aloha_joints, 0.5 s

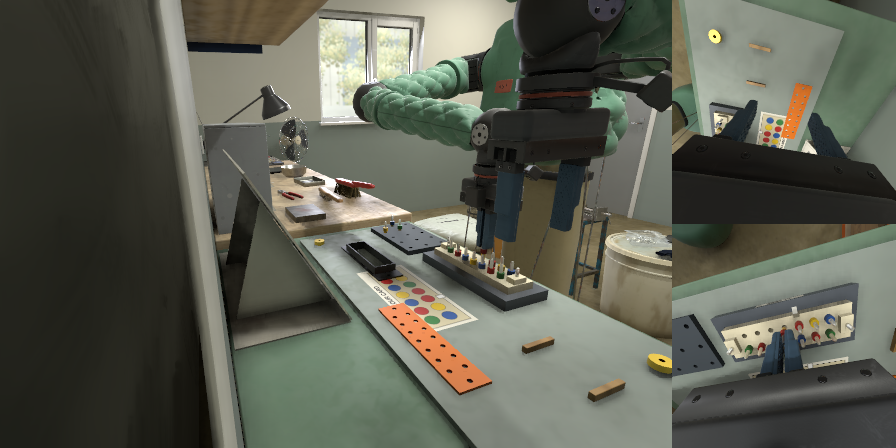R joints 80 -3 -96 79 -99 82 -85, 709 315 946, 0 0 -100, 20 98 0, 5. L joints 89 53 -94 74 -90 86 99, 920 513 1072, 0 0 -100, 98 -20 0, 72. Torso joints 783. Base. Camera 1299 706 1193, -50 -81 -30, -84 54 -3
[1.561, 0.920, -1.634, 1.284, -1.563, 1.493, 1.733, 0.65, 1.397, -0.056, -1.682, 1.372, -1.732, 1.435, -1.490, 0.04, 0.783, 0.000, 0.000, 0.000]

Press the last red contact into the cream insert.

[1.561, 0.919, -1.633, 1.283, -1.563, 1.493, 1.732, 0.65, 1.392, -0.058, -1.686, 1.367, -1.735, 1.431, -1.491, 0.00, 0.783, 0.000, 0.000, 0.000]
